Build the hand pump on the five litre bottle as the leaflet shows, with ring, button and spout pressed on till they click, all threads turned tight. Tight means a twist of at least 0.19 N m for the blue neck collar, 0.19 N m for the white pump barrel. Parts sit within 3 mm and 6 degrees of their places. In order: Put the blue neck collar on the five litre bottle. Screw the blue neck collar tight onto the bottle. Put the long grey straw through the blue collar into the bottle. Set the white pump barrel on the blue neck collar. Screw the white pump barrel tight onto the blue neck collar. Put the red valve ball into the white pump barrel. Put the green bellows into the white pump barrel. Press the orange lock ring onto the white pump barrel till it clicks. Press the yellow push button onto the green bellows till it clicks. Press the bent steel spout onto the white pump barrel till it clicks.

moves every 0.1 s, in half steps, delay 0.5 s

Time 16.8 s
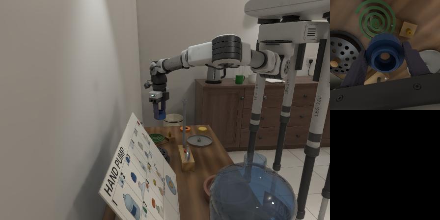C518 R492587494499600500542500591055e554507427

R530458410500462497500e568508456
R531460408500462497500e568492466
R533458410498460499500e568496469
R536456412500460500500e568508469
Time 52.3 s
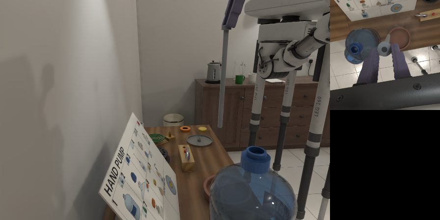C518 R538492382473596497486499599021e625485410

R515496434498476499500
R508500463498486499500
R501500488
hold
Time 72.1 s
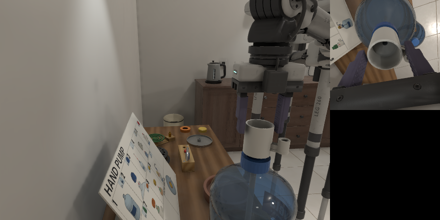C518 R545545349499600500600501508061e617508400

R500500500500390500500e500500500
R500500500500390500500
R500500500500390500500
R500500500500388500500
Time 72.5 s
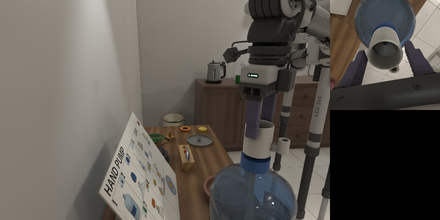C518 R545545349500600500554500584061e617506401

R499500502500388500500
R499500502500390500500
R500500500500390500500
R500500500500390500500
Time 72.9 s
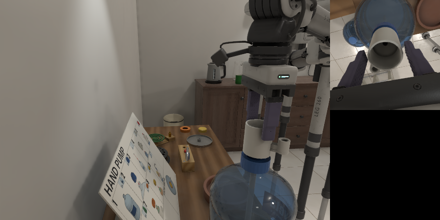C518 R545545349500600500477500597061e617506401

R500500500501390498500
R500500500501390498500
R500500500500390500500
R500500500498390499500
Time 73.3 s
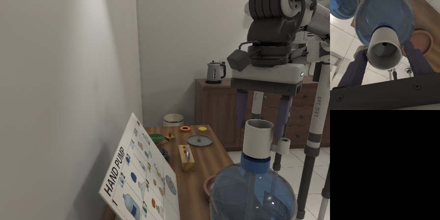C518 R545545349499600500413500550061e617504401

R500498500500390500500
R497500500500390500500
R500500500500388500500
R500500500501388498500
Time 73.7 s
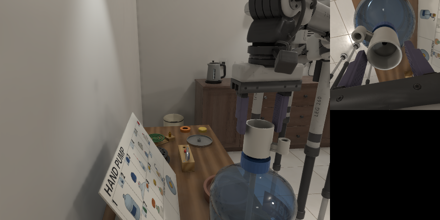C518 R545545349500600500404500471061e617502402

R501498498501390498500
R500500500500398500500
R500500500500434500500
hold
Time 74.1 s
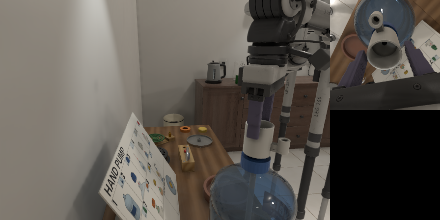C518 R545545349499600500455500411061e617499403

hold
hold
R500500500500500500483
hold
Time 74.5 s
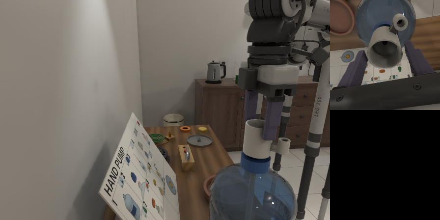C518 R545545349500600500519500402061e616497404

hold
hold
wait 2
R500500500500524500492
R500500500500568500500
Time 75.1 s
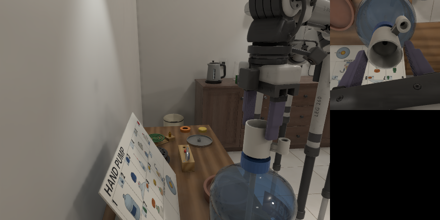C518 R545545349500600500523500403056e616497404

R500500500499598502500
R500500500499608502500
R500502500499610502500
R500502500499612502500
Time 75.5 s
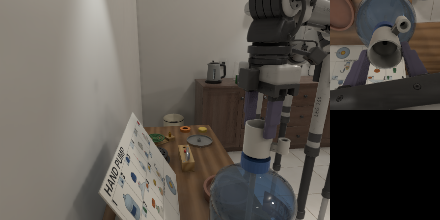C518 R545545349500600500517500401050e616497404

R501502498499612502500
R501502498500610503500
R500502497500610503500
R498502499500610503500
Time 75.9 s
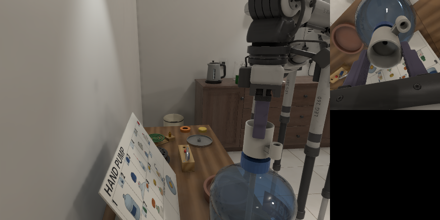C518 R545545349500600500444500417050e617499403

R498502499500610503500
R498502499500610503500
R498502499500610503500
R498502499500610503500
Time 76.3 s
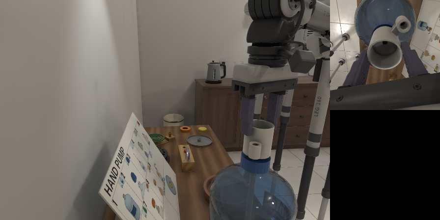C518 R545545349500600500404500474050e617501402

R498502499500612503500
R498502499502612501500
R498502499502610501500
R498502499503610502500
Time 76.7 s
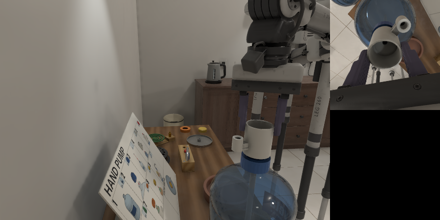C518 R545545349501600500420501560050e617504401

R498502499502610501500
R497502500502610501500
R497502500502612501500
R497502500503612500500
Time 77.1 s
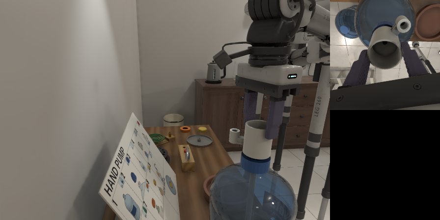C518 R545545349500600499489501599050e617506401

R497502500503610500500
R499502502502610501500
R499502502500612500500
R499502502501612498500
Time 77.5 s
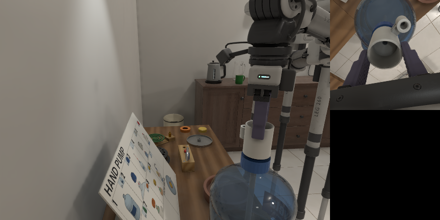C518 R545545349500600499565501576050e618507400

R500502500501610498500
R500502500500610500500
R500502500500586500510
R500502500500544500500
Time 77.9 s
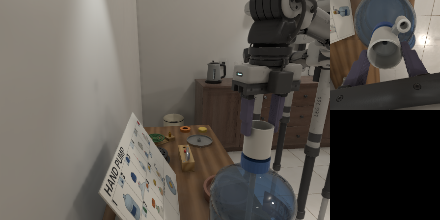C518 R545545349499600499600501505050e617509400

hold
hold
hold
hold
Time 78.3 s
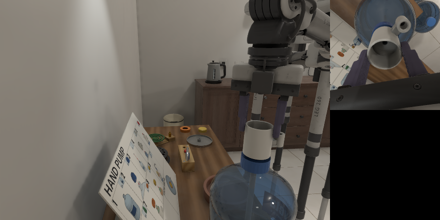C518 R545545349499600500580500440050e617510400

R500498500500474500500
R500498500501432498500
R500500500501400498500
R500500500500390500500
R502500501500388500500
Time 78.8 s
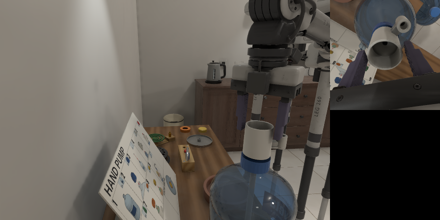C518 R545546349499600500573500432060e617510400

R502500501500388500500
R500500500500390500500
R498500499500390500500
R500500500500388500500e501502498
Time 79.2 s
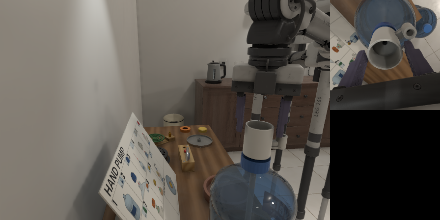C518 R545545349500600500598500478060e617509400

R500500500501388498500
R500500500501388498500
R500500500498388499500
R500500500498390499500
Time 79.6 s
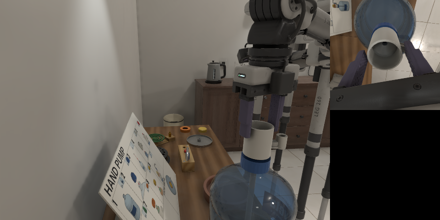C518 R545545349499600500583500556060e617508400

R502500501500390500500
R499500502500388500500
R500500500500388500500
R499500502500390500500
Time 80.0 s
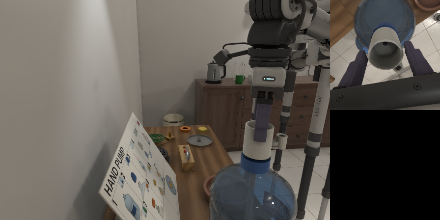C518 R545545349500600500515500599060e617507400

R500500500500388500500
R500498500500388500500
R500500500500388500500
R500500500501390498500
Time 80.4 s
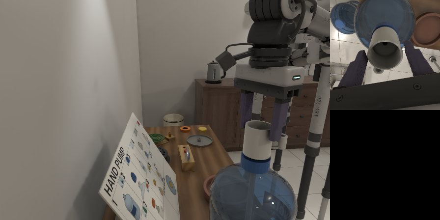C518 R545546349500600500438500578060e617505401

R498500499501390498500
R498500499500388500500
R500500500498388499500
R500500500500388500500
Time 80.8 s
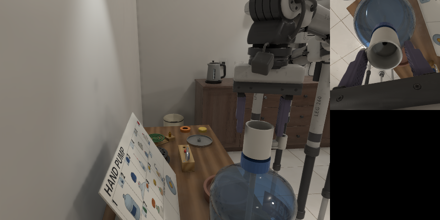C518 R545545349499600500400499508060e618503401

R499498502500390500500
R500500500501390498500
R500500500501388498500
R500500500500412500500
